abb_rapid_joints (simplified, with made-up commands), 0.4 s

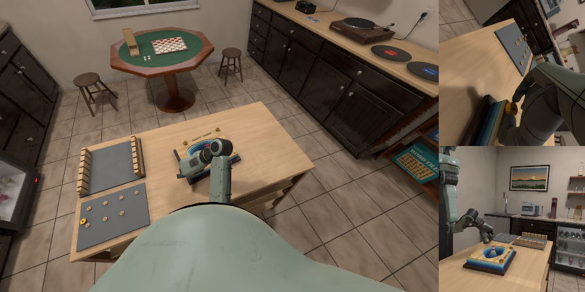R joints 11 6 114 49 -112 -100, 497 73 65, 34 14 -93, -27 96 5, 15, tips 22 32 128, 23 81 131, 8 52 89, -13 49 79. Torso joints 625. Base. Camera 103 -11 796, 59 -9 -80, -15 -99 0
MoveAbsJ [10.6,6.4,114.2,49.1,-112.3,-100.0], v10, fine, tool0;
g_MoveTo 15.4;
Set_thumb [21.9,31.9,128.4];
Set_index [22.8,80.8,131.0];
Set_middle [8.2,52.1,89.3];
Set_ring [-13.3,48.7,79.2];
Set_torso [624.5];
Set_base [0.0,0.0,0.0];

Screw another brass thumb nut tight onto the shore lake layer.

MoveAbsJ [10.4,6.4,114.3,48.7,-112.3,-99.9], v10, fine, tool0;
g_MoveTo 11.6;
Set_thumb [21.9,35.9,128.4];
Set_index [22.8,76.8,130.0];
Set_middle [8.2,52.5,88.9];
Set_ring [-13.3,48.8,78.6];
